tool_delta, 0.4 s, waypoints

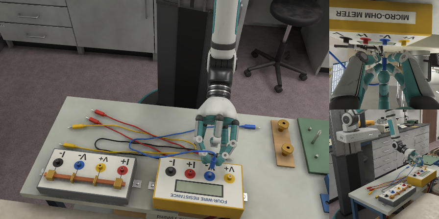R 121 609 385, -12 46 -88, 57 -69 -44, 23, tips 0 -26 146, 26 -8 147, 9 7 146, 12 -17 93, -9 -6 145. Base. Camera 739, 0 75 66, 100 -1 0

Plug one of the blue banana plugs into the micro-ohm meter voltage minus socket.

R503496503500500500497t500500500i500500500m486489489r500500501l515509490 B499500500
